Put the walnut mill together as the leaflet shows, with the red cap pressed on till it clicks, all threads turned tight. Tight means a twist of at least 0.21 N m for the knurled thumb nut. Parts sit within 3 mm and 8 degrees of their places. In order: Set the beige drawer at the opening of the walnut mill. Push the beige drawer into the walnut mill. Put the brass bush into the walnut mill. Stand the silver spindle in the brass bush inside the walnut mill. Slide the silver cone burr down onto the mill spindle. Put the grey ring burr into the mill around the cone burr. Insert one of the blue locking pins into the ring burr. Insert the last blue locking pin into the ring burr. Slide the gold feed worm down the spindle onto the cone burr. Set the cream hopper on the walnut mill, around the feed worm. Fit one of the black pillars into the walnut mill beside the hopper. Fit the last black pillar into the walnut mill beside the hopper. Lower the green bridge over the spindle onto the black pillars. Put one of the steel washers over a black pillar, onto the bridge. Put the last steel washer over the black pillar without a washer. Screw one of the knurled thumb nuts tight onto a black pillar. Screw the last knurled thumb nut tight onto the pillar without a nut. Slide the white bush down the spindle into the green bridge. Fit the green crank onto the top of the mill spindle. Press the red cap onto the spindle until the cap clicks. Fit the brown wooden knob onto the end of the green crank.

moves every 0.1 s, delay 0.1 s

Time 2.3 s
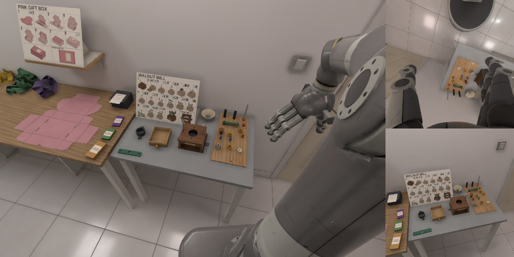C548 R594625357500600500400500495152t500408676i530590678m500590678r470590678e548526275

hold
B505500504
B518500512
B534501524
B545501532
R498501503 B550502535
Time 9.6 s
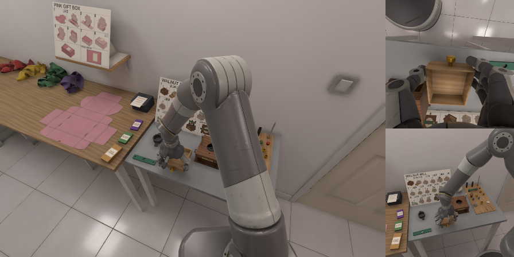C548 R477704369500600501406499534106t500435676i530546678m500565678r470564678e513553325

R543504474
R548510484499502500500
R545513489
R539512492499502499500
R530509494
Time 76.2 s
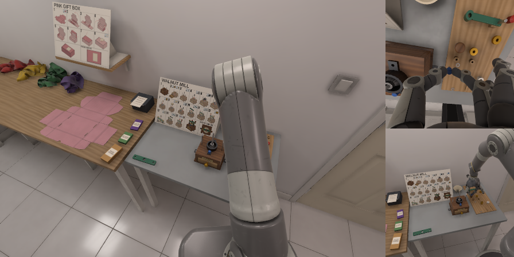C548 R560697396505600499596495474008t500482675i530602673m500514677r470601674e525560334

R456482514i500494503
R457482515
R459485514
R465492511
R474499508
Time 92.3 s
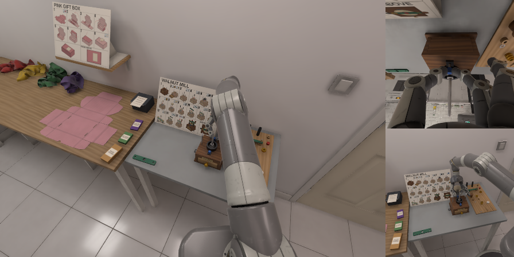C548 R532695408476585453589500455007t500483676i530594676m500514678r470595676e528596353

hold
R500501500
hold
hold
hold
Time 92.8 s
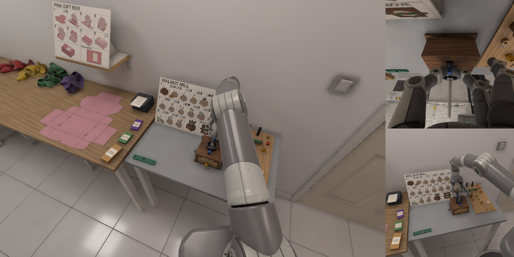C548 R532696408476585453589500455007t500483676i530594676m500514678r470595676e528596353

R501501499
R501502499
R501502500
R500502500
R500502500
hold
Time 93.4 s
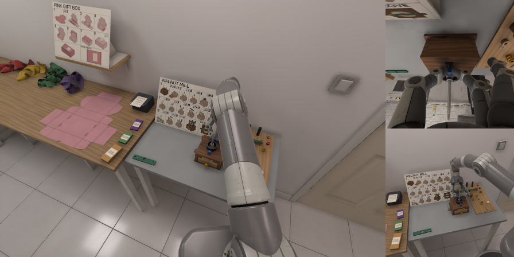C548 R532697408476585453589500455007t500483676i530594676m500514678r470595676e528596353

hold
R500500500
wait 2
R500501500
R500502500
R500503500
R500503500
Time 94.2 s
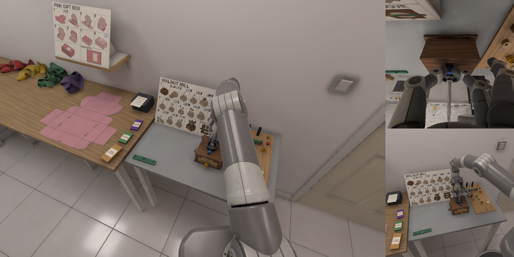C548 R532698408476585453589500455007t500483676i530594676m500514678r470595676e528597353

hold
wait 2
R500501500t500503499m500495498
Rt500499500m500499500
Rt500498500m500502500
R501498499t500497500m500503500
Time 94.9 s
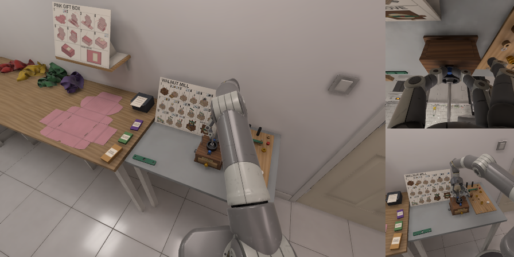C548 R532699408476585453589500455008t500483676i530594676m500515678r470595676e528598353

R501492499t500496500m500504500
R503486498501498500500t500493500i500509496m500508500r500508496
R514483493504493500500t500488500i500519490m500513500r500517491
R526482486508487500500i500518490r500520488
R536480480511482500500i500516489m500507500r500519487
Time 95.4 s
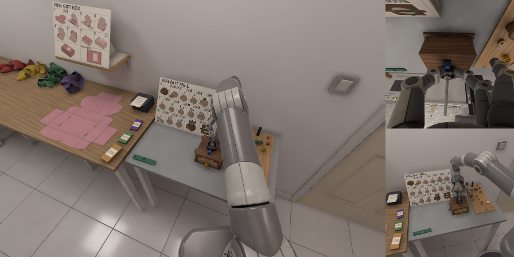C548 R535694407478586454591502460024t500475676i530602672m500523679r470602673e528591351

R542481476513479499500i500513491r500513490
R544488474513478499500i500510493r500509492
R545496472513477499500i500507495r500505495
R543507470513477498500r500503497
R538517468513477498500
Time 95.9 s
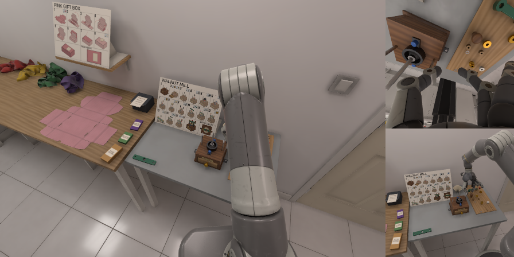C548 R557687394493595471600507499038t500468676i530623658m500530679r470622659e530565339

R531528468513478499500i500502498
R526534470513479499500r500501500
R523534473512480499500
R519530476511483499500
R512524485507490499500
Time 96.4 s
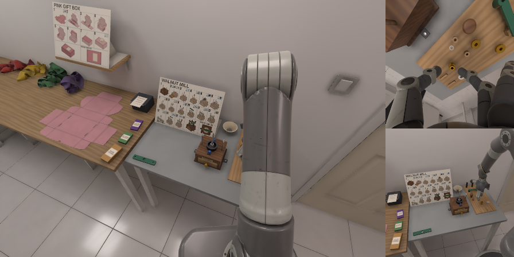C548 R574702377502600494591500541038t500468676i530623659m500530679r470625656e540555330

R506517493504495499500
R502510498
hold
hold
hold
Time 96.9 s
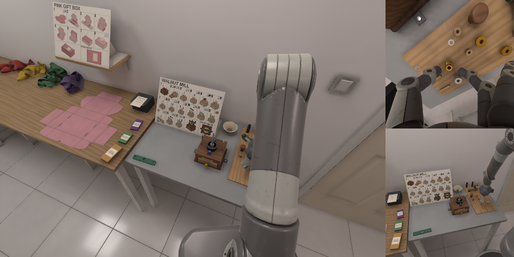C548 R578710373503600502586496550038t500468676i530623659m500530679r470625657e548556330

R500507500
R500513500
R500514500
R500512500
hold
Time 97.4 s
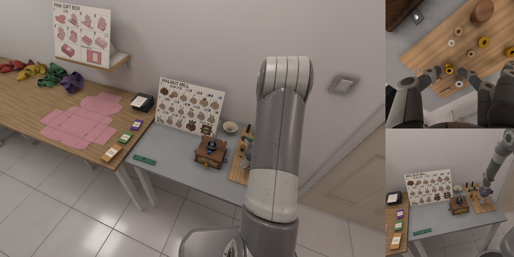C548 R577714373504600502586496550038t500468676i530623659m500530679r470625657e549558332

R500502500
hold
hold
Rt500509500i500502498m500490500
Rt500513500m500487500
Rt500513499m500487499
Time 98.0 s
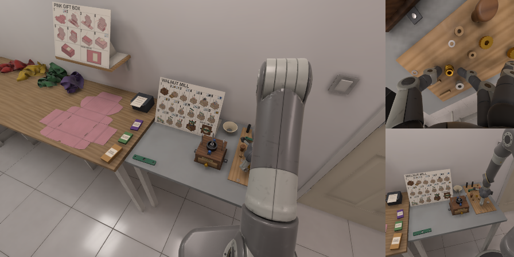C548 R577716373504600502587496550030t500471676i530622659m500526679r470625657e549560333

Rt500505499i500502498m500494498r500499501
Rt500505498i500499501m500490496r500496503
Rt500508496i500495504m500485493r500492507
R499494501500501500500t500509496i500492506r500492506
R496482502t500511496i500491507m500484494r500492506
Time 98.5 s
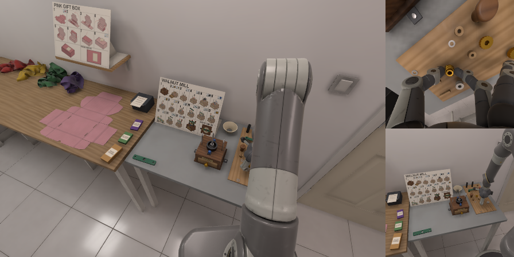C548 R577716373503600502587496550018t500477676i530618663m500519678r470620661e549560333

R491471504500502500500i500492506m500485495r500492506
R484462506500503500500i500492505r500492505
R478458509499504500500t500510497i500496503r500492505
R475457511499504500500i500497502r500492505
R472459513500504500500i500496502r500492505
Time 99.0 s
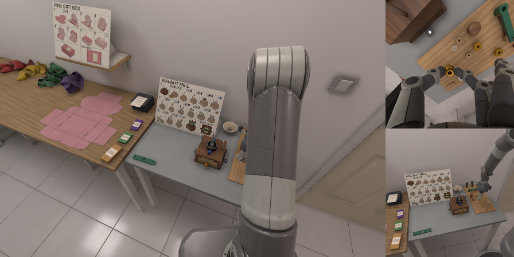C548 R570697377504600502589496545018t500478676i530608670m500520678r470607670e540550325

R468461515500504500500i500499501r500492505
R465465516499504500500i500499501r500495503
R463467517499504500500i500498501
R462468517500504500500i500500499
R462468517500504500500
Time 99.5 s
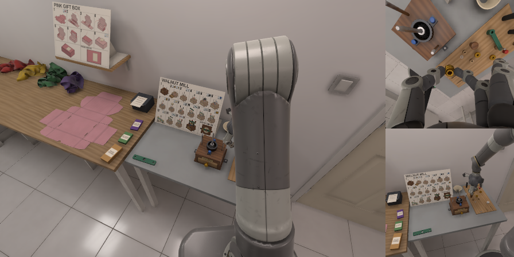C548 R551677385504600502593496537018t500478676i530603673m500520678r470599675e527542315

R463469516499504501500
R463469517500504501500
R466475515500504500500
R471484512500504500500
R480495509
